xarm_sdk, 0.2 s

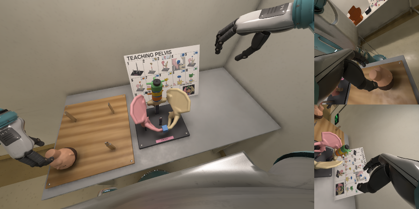R 405 -319 383, 33 -7 -94, 68 72 18, 46, tips 15 16 124, 24 77 125, 6 78 125. L 331 342 158, 1 0 -100, 86 50 1, 64, tips 15 -8 125, 23 -87 126, 7 -85 125. Base. Head -15 55. Camera 143 -19 576, 55 -15 -82, -26 -97 0
right.set_servo_cartesian([405.3, -319.3, 382.6, 169.3, 16.4, 133.6])
right.set_gripper_position(412)
right.move_thumb(14.8, 15.9, 124.3)
right.move_index(23.9, 77.2, 125.5)
right.move_middle(6.1, 77.6, 125.2)
left.set_servo_cartesian([330.6, 342.1, 158.4, 179.4, 0.5, 120.1])
left.set_gripper_position(563)
left.move_thumb(14.7, -7.6, 124.6)
left.move_index(23.5, -87.0, 125.8)
left.move_middle(6.5, -85.4, 125.3)
base.move(0.0, 0.0, 0.0)
head.move(-14.9, 55.1)

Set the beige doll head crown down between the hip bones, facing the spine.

right.set_servo_cartesian([405.4, -319.2, 382.4, 169.3, 16.4, 133.6])
right.move_thumb(14.8, 16.0, 124.3)
right.move_index(23.9, 77.0, 125.5)
right.move_middle(5.8, 77.8, 125.2)
left.set_servo_cartesian([331.5, 341.9, 139.1, 179.4, 0.5, 120.1])
left.set_gripper_position(406)
left.move_thumb(14.7, -14.9, 124.6)
left.move_index(23.5, -77.1, 125.9)
left.move_middle(6.6, -76.4, 125.3)
base.move(-0.1, 0.1, 0.0)
